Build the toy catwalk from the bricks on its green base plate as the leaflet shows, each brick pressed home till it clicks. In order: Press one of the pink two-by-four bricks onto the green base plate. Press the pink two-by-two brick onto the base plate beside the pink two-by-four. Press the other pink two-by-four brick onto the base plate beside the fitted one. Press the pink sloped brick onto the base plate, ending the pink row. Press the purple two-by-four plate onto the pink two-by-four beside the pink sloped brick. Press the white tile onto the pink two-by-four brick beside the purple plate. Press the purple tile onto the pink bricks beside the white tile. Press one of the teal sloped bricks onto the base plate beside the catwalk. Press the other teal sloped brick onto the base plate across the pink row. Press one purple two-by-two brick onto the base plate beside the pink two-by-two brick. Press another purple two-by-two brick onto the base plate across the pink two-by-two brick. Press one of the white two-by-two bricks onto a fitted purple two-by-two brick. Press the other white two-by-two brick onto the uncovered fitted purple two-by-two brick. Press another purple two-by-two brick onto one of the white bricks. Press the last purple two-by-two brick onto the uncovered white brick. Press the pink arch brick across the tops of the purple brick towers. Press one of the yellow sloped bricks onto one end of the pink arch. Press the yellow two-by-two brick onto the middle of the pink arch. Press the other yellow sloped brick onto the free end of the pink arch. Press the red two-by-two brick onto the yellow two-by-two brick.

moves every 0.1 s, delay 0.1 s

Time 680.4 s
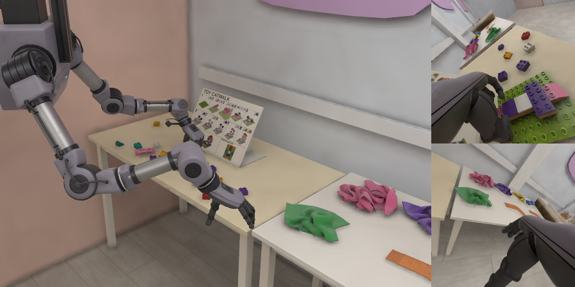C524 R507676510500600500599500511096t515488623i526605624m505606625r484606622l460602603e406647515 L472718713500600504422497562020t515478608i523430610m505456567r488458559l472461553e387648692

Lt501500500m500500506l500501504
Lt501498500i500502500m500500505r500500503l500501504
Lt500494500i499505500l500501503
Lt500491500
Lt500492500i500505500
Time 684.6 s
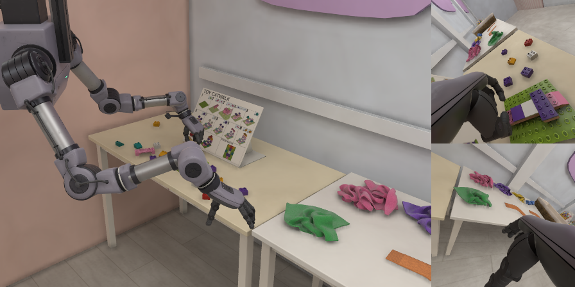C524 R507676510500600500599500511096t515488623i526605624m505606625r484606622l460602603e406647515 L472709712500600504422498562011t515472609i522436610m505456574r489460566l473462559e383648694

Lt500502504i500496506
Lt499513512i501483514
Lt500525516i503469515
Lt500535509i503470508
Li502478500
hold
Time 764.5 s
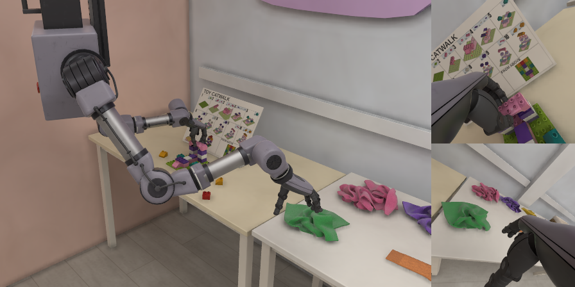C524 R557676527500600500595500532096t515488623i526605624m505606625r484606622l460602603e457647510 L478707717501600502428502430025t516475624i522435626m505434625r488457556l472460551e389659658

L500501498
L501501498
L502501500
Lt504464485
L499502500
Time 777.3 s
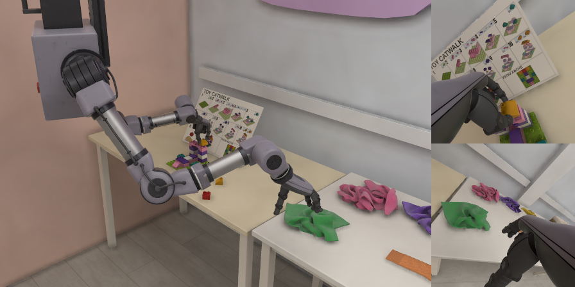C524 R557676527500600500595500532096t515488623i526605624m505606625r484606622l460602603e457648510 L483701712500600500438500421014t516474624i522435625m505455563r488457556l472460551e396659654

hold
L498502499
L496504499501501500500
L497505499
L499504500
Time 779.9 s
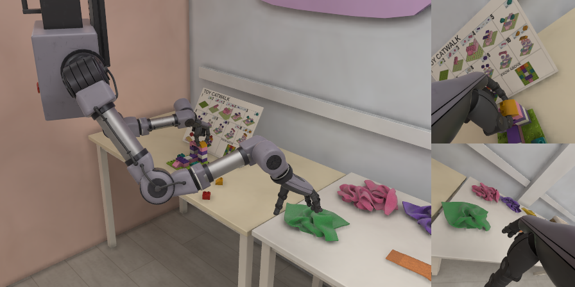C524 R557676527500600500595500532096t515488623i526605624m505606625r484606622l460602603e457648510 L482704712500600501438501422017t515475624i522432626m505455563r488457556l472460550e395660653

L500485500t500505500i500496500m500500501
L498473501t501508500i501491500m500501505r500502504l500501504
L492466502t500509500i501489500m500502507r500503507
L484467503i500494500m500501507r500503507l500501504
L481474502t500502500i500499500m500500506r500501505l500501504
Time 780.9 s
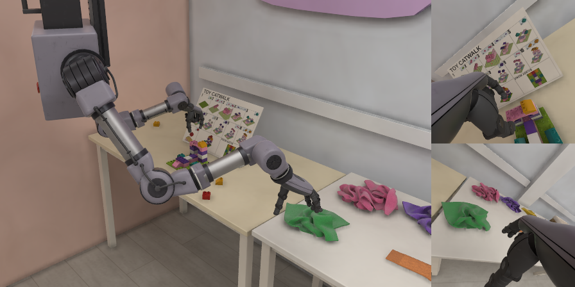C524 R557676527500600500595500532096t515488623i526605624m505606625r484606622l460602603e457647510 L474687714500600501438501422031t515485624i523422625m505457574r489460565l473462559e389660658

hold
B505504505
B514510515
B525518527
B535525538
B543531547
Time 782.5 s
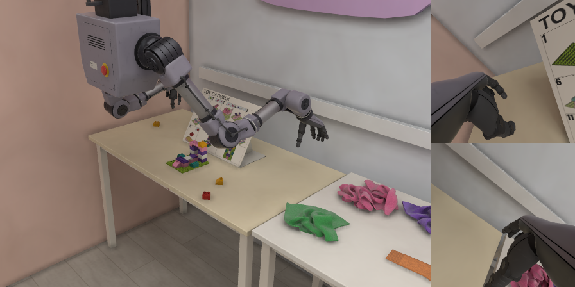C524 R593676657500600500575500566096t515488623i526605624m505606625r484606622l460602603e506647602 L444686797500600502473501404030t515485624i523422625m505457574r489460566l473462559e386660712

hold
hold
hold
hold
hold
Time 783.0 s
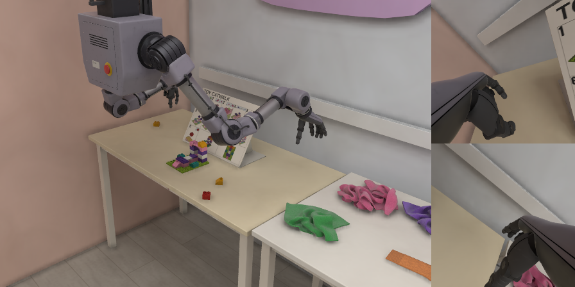C524 R593676662500600500574500568096t515488623i526605624m505606625r484606622l460602603e508647606 L441687799500600501474501403030t515485624i523422625m505457574r489460566l473462559e386660714

hold
L492507507500498500500
L484515516500496500500
L476522524500493500500
L473526527500492500500
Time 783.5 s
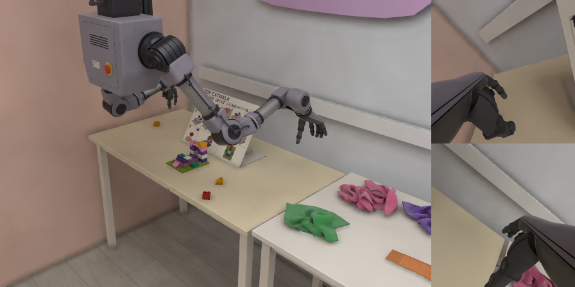C524 R593676663500600500574500568096t515488623i526605624m505606625r484606622l460602603e508647606 L438690803499600501477501403030t515485624i523422625m505457574r489460566l473462559e383659716

L470529529500491500500
L469530530500490499500
L470530530500490499500
L471531529500491500500
L475529525500492500500
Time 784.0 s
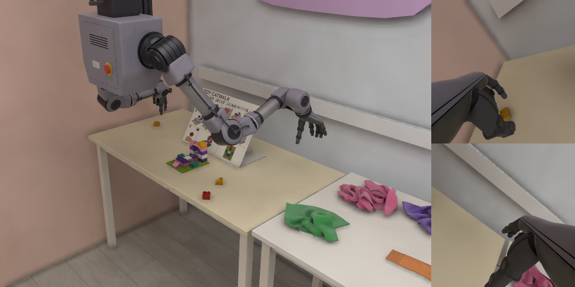C524 R593676663500600500574500568096t515488623i526605624m505606625r484606622l460602603e508647607 L423704818500600500493500400030t515485624i523422625m505457574r489460566l473462559e376656725

L480526520500493500500
L486523514501495500500
L491518509501497500500
L495511504
L498504502
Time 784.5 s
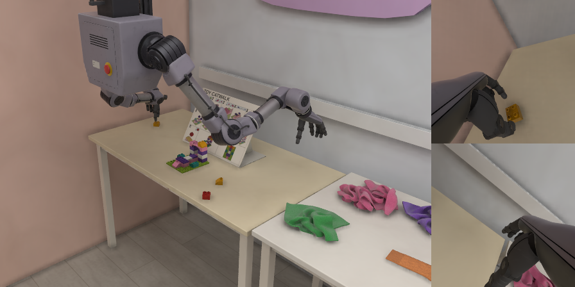C524 R593676663500600500574500568096t515488623i526605624m505606625r484606622l460602603e508647607 L414717827500600500504500400030t515485624i523422625m505457574r489460566l473462559e379653731

hold
hold
L501508499t500498500i500501500
L501515498500499500500t500495500i500505500
L501515498
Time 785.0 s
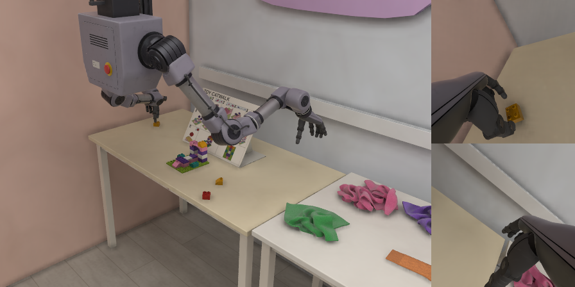C524 R593676663500600500574500568096t515488623i526605624m505606625r484606622l460602603e508647607 L413719828500600500504500400030t515485624i523422625m505457574r489460566l473462559e380653731

L501511499t500496500i500505500
L501506500t500496500i500504500
L500502500i500504500
Lt500497500i500504500
Lt500496500i500504500
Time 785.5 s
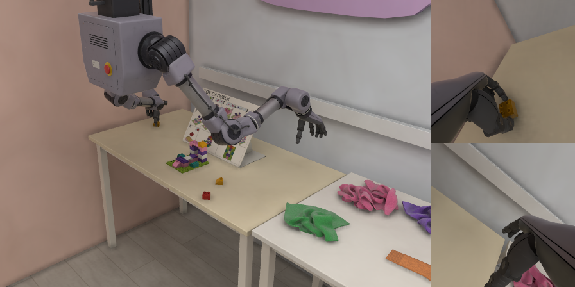C524 R593676663500600500574500568096t515488623i526605624m505606625r484606622l460602603e508647607 L414724827500600500505500400020t515478624i523430625m505457574r489460566l473462559e383652731

Lt500496500i500504500
Lt500501500i500502500
Lt501488497i499512496m500500499r500500499l500500499
Lt503474492i498525490m500500497r500500497l500500497
L500498500t504464486i497532484
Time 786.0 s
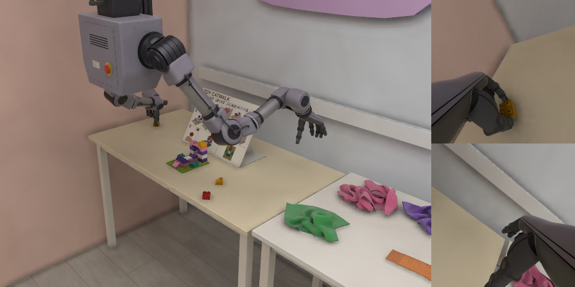C524 R593676663500600500574500568096t515488623i526605624m505606625r484606622l460602603e508647607 L414724827500600500505500400016t515476624i522434625m505457574r489460565l473462559e383653731

L500488499m500500497r500500497l500500498
L500475498i497533484m500500497r500500497l500500498
L499462496t509466487m500500497l500500498
L499455493m500500497r500500497l500500498
L499452490
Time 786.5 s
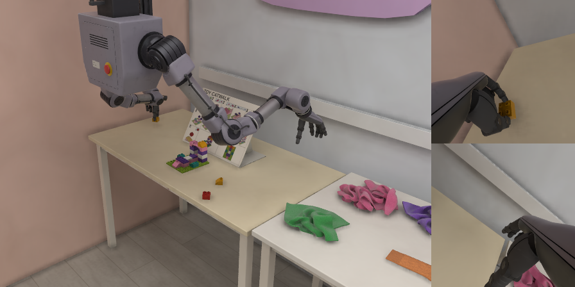C524 R593676663500600500573500568096t515488623i526605624m505606625r484606622l460602603e508647607 L414715826500600500505500400012t510473623i522435625m505457569r489460561l473462555e378653730

L499452489t510466486m500500497r500499497l500499498
L499457491
L499461492m500500497l500499498
L499469493t510466486m500499498r500499499
L499477494
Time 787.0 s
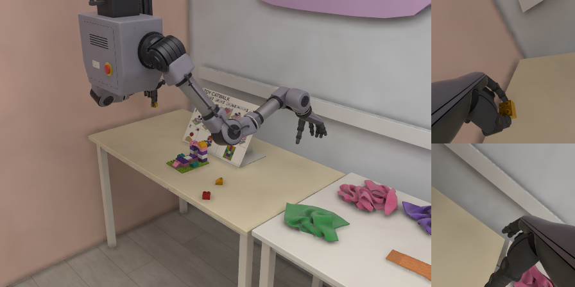C524 R593676663500600500573500568096t515488623i526605624m505606625r484606622l460602603e508647607 L413692822500600501505501400013t512473624i522435625m505457565r488459557l473461552e367652729

L500487497m500499499r500499499l500499499
hold
hold
hold
hold
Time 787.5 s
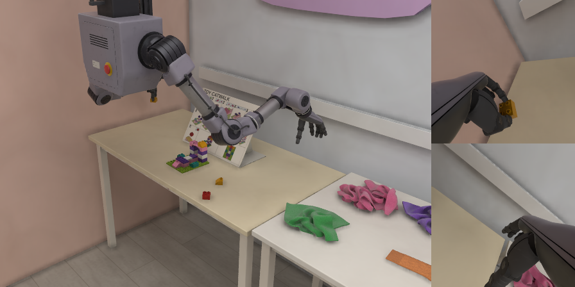C524 R593676663500600500574500568096t515488623i526605624m505606625r484606622l460602603e508647607 L413686820500600500505500400014t514474624i522435625m505455563r488458556l472460551e364651731

B498495497
B494488492
B490478487
B486470482
B483462477
B480455472
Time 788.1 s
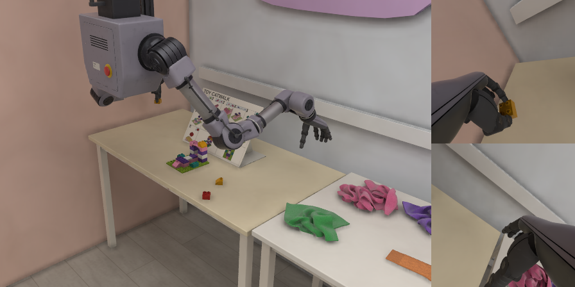C524 R596676648500600500576500565096t515488623i526605624m505606625r484606622l460602603e509648595 L421685812500600500502500400014t514474624i522435625m505455563r488458556l472460551e370651724

B477449469
B473443465
B471440463
B469436460
B469435459
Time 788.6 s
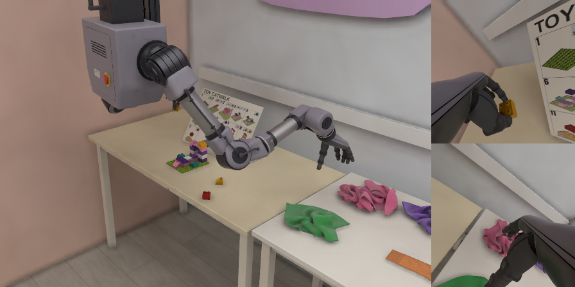C524 R604676598500600500583500556096t515488623i526605624m505606625r484606622l460602603e512647555 L450685781500600500490500400014t514474624i522435625m505455563r488458556l472460551e388651700

B469435459
B470436461
Lt509465486r500499500 B471438462
B472442464
B474445466
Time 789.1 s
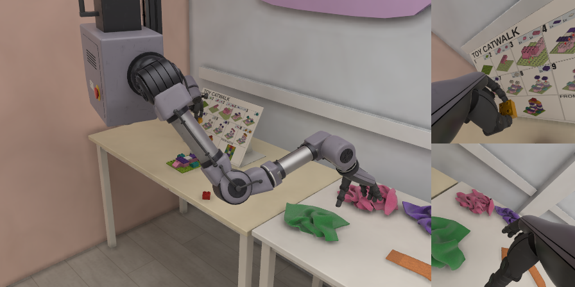C524 R606676534500600500590500543096t515488623i526605624m505606625r484606622l460602603e508647506 L479686737500600500476500403014t514474624i522435625m505455563r488458556l472460551e407651666

B477451469
B480457473
B484464478
B488472484
B492482489
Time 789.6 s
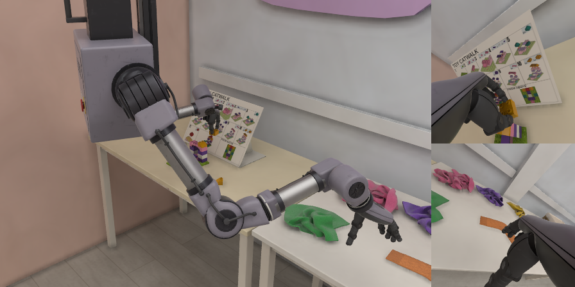C524 R601676488500600500594500534096t515488623i526605624m505606625r484606622l460602603e501647470 L497686703500600500466500406014t516474624i522435625m505455563r488457556l472460551e418651641

B496491494
hold
hold
hold
hold
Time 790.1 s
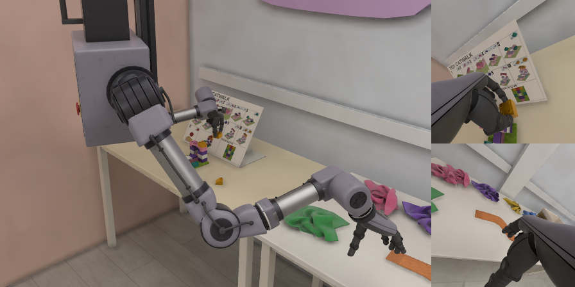C524 R600676480500600500595500532096t515488623i526605624m505606625r484606622l460602603e499647463 L500685697500600500464500407014t516474624i522435625m505455563r488457556l472460551e419651636

hold
hold
L498500502500501500500
L490502509500504500500
L479505519500507500500
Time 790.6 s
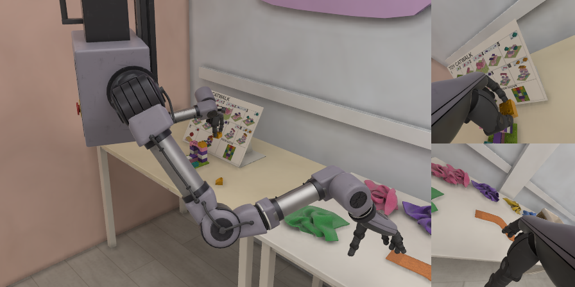C524 R600676480500600500595500532096t515488623i526605624m505606625r484606622l460602603e499647464 L499686698500600500463500407014t516474624i522435625m505455563r488457556l472460551e419651636

L469509529500511500500
L464511534500514500500
L464513534500514499500
L468514529500512499500
L477516521500509499500
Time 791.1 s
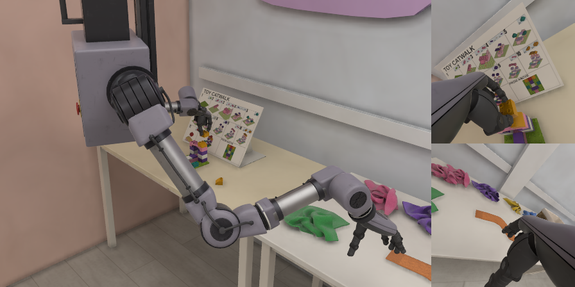C524 R600676480500600500595500532096t515488623i526605624m505606625r484606622l460602603e499647463 L483691713500600500444500417014t516474624i522435625m505455563r488457556l472460551e400638649

L486516514500506499500
L493510507501503500500
L497504502501501500500
hold
L500500500t505465486
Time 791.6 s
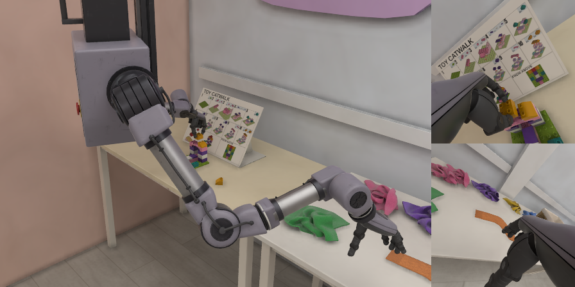C524 R600676480500600500595500532096t515488623i526605624m505606625r484606622l460602603e499647463 L478696718501600501438501422014t516474624i522435625m505455563r488457556l472460551e396634652

L500500500
L499504500
L498510499500501500500
L499514498
L500515498
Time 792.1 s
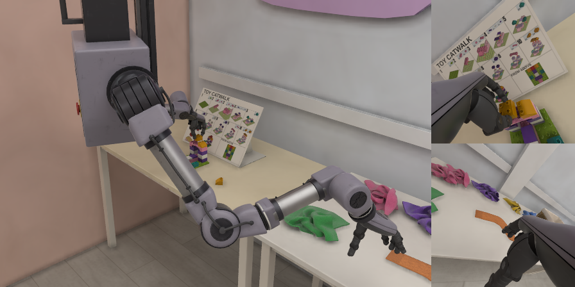C524 R600676480500600500595500532096t515488623i526605624m505606625r484606622l460602603e499647463 L477699718501600501437501422014t513474624i522435625m505455563r488457556l472460551e396635651

L501511499
L501506500t508465486
L500502499
hold
L501501499
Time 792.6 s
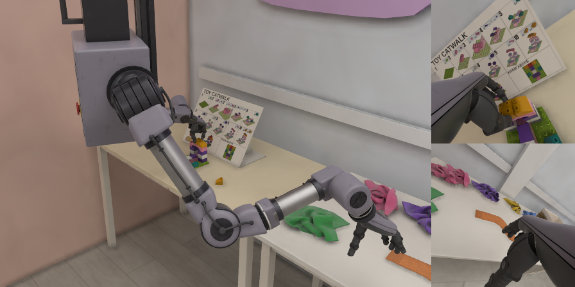C524 R600676480500600500595500532096t515488623i526605624m505606625r484606622l460602603e499647464 L478703717501600501437501422014t514474624i522435625m505455563r488457556l472460551e398638649

L502501501
L501502501
L499502500
L498505499
L497508498
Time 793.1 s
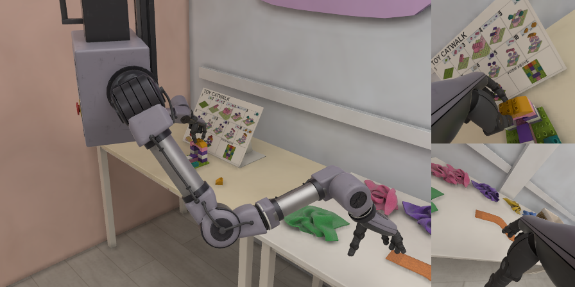C524 R600676480500600500595500532096t515488623i526605624m505606625r484606622l460602603e499647463 L478703718501600501437501422014t515474624i522435625m505455563r488457556l472460551e399638649

L496510496
L496512496
L496510496
hold
Lt504466486
hold
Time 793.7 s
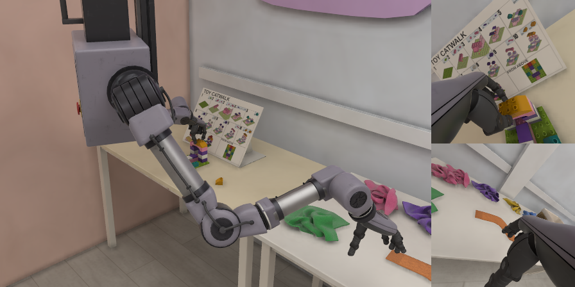C524 R600676480500600500595500532096t515488623i526605624m505606625r484606622l460602603e499647464 L478704717501600501437502422013t514473624i522435625m505455563r488457556l472460551e399639648

Lt503474491i498526489
L497507497t502491498i499509497
L498504499t501501500i500500501
L499502499i500501500
L500501500t500501500i500501500
L501499500t500501500i500501499
L501496500t500503500i500498499
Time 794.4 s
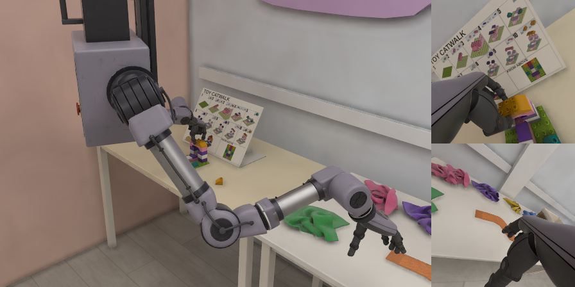C524 R600676480500600500595500532096t515488623i526605624m505606625r484606622l460602603e499648463 L478704717501600501437501422017t514475624i522432626m505455563r488457556l472460551e399639648

L501485499500499500500t501507500i501493500m500501503r500501503l500501502
L502475495500498500500t501510500i501489500m500500506r500501505l500501504
L508478480500492500500t501507500i501492500m500500506r500501505l500501504
L515488462500486500500i500497500m500500506r500501505l500501505
L520498450499482500500m500501505r500501505l500501504
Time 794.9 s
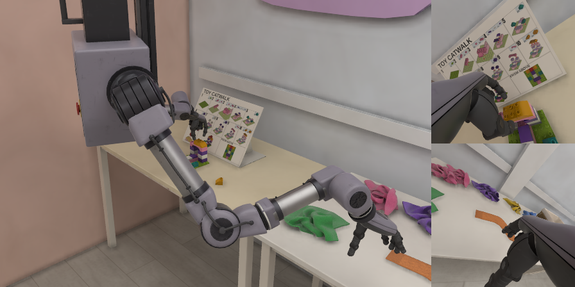C524 R600676480500600500595500532096t515488623i526605624m505606625r484606622l460602603e499647463 L479696714501600501441501419031t515485624i523422625m505456568r488458560l473461554e396636650

L521504448499481500500t500500501r500501504l500501504
L521508451500482500500m500500502r500501502
L521511450500482501500r500501501
L521515451499482501500
L521518452499482500500
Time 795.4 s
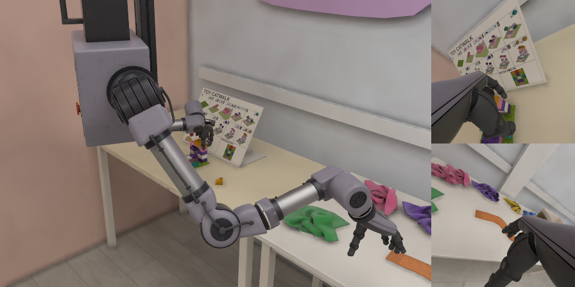C524 R600676480500600500595500532096t515488623i526605624m505606625r484606622l460602603e499647464 L489698689501600501470501405031t515485625i523422625m505457574r489460566l473463559e407654628

L521522453500482500500
L519525456500482501500
L517527463500484501500
L514527471500486500500
L509525481500490500500
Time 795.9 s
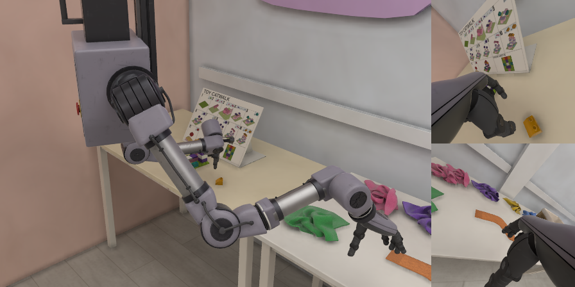C524 R600676480500600500595500532096t515488623i526605624m505606625r484606622l460602603e499648464 L499710666500600500502500400031t515485625i523422625m505456574r489460566l473463560e427663602

L505521489499495500500
L503513495500498500500
hold
L500501500
hold
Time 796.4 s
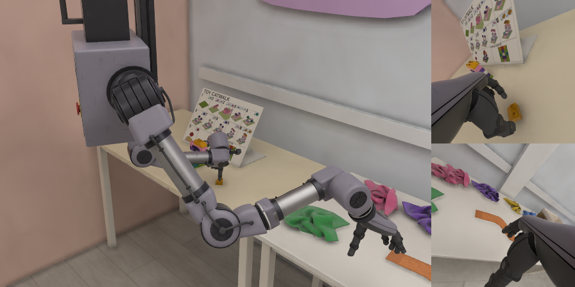C524 R600676480500600500595500532096t515488623i526605624m505606625r484606622l460602603e499647464 L502718660500600501511501401031t515485625i523422625m505456574r489460566l473463560e432662597

hold
hold
L500508500499500500500t500497500i500503501
L500515500t500495500i500504501
L500515500t500495500i500505500
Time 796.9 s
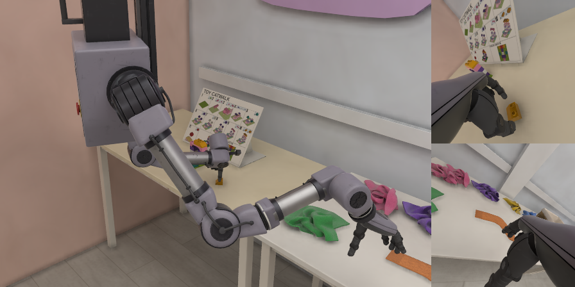C524 R600676480500600500595500532096t515488623i526605624m505606625r484606622l460602603e499647463 L502721660500600500511500401029t515484625i523424626m505456574r489460566l473463560e432662597

L501510500t500495500i499507500
L500506500t500495500i499507500
Lt500495500i499506500
Lt500495500i499507500
Lt500499499i500503499
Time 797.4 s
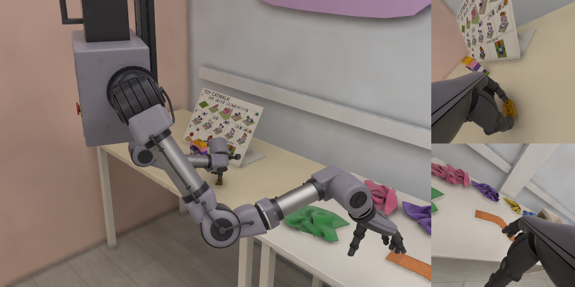C524 R600676480500600500595500532096t515488623i526605624m505606625r484606622l460602603e499647463 L502724660500600500511500401017t515477625i522433626m505456574r489460566l473463560e433662597

Lt501486496i499515495m500500499r500500499l500500499
Lt503472491i498527489m500500497r500500497l500500497
Lt504463486i497534483
Lm500500497r500500497l500500497
L500498501500501500500t507464486i497534483m500500497r500500497l500500498
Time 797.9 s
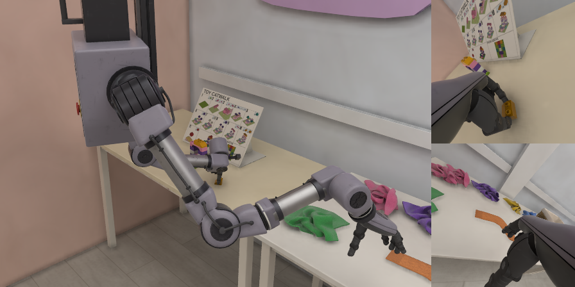C524 R600676480500600500595500532096t515488623i526605624m505606625r484606622l460602603e499647463 L502724660500600500511500401013t511474624i522436625m505456571r489460563l473463557e433662597

L496487504500503500500t510465486m500500497l500500498
L490474509500506500500t511465486i497534482m500500497r500500497l500500498
L478468519500510500500
L468469529500514500500t511465486m500500497r500499497l500499498
L463470536500516500500
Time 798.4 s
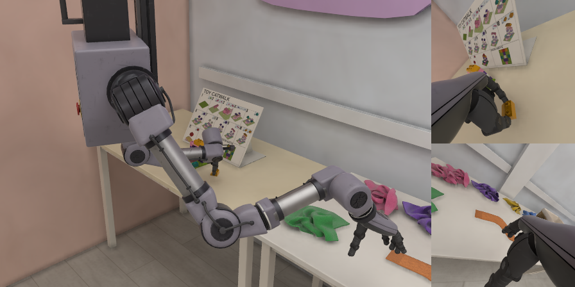C524 R600676480500600500595500532096t515488623i526605624m505606625r484606622l460602603e499647463 L496714665500600500500500400013t511474624i522436625m505456567r489460559l473463554e426663600

L464472540500517500500m500500497r500499498l500499498
L468474543500517500500
L472476546500516500500
L475478550500517500500m500499499r500498499l500499499
L480481552499516500500
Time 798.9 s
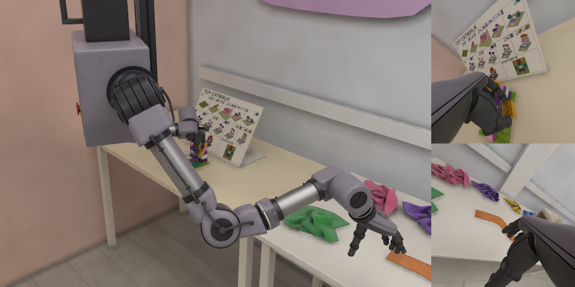C524 R600676480500600500595500532096t515488623i526605624m505606625r484606622l460602603e499647463 L479700688500600500470500404013t513474624i522436625m505456563r488459557l473461551e398653627

L486483554499516499500
L491486556500516499500
L495491553500515499500
L498496547500513499500t510464485l500499500
L499504537500509500500
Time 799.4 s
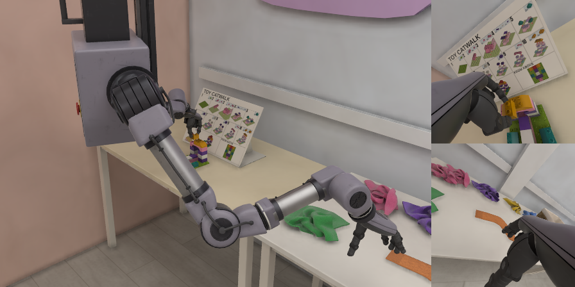C524 R600676480500600500595500532096t515488623i526605624m505606625r484606622l460602603e499647463 L473694715500600499444499417014t513474624i522436625m505455563r488457556l472460551e389629653

L500510525501504500500
L500510510
hold
L500501500500500500500
hold
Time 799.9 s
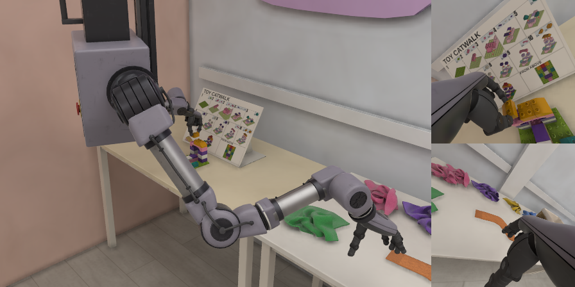C524 R600676480500600500595500532096t515488623i526605624m505606625r484606622l460602603e499647463 L473696724501600499439500420014t515475624i522436625m505455563r488457556l472460551e396630654

hold
L498505499501502500500
L497510499501504500500
L498514499
L500515499
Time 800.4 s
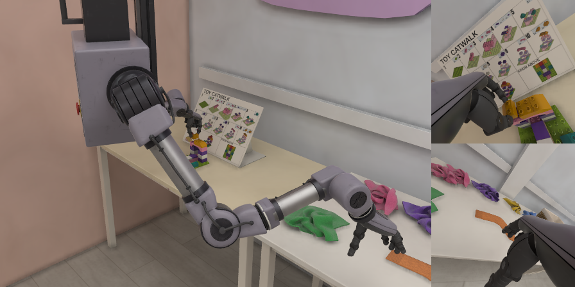C524 R600676480500600500595500532096t515488623i526605624m505606625r484606622l460602603e499647463 L473699724501600500437500423014t515475624i522436625m505455563r488457556l472460551e395631654

L501511499
L501506499
L500502499
hold
L501501499
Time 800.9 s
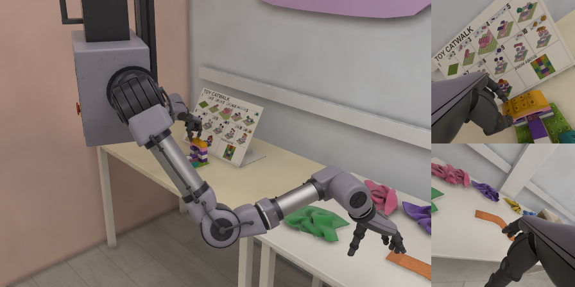C524 R600676480500600500595500532096t515488623i526605624m505606625r484606622l460602603e499647463 L473703723501600500437501423014t515475624i522436625m505455563r488457556l472460551e398634652

L502501501
L501502501
L499502500
L498505498
L498508498
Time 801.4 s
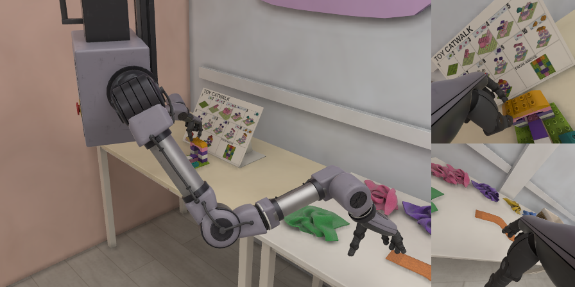C524 R600676480500600500595500532096t515488623i526605624m505606625r484606622l460602603e499647463 L473703724501600500437501423014t515475624i522436625m505455563r488457556l472460551e398635652

L497510497
L497511496
L496510496
Lt504464486
hold
